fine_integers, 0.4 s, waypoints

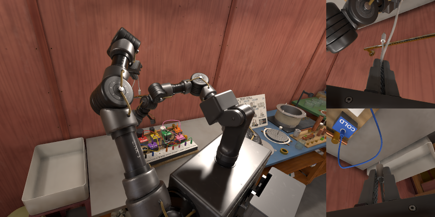R 633 -39 263, 38 36 -85, -68 73 0, 11. L 608 -61 581, 29 -58 -77, 89 45 0, 3. Camera -86 460 922, 58 -63 -51, -70 -71 7
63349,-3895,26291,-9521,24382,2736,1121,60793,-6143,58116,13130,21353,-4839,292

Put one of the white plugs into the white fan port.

63545,-9602,21287,-9763,24962,2431,0,63023,-8424,49713,13128,21350,-4841,0
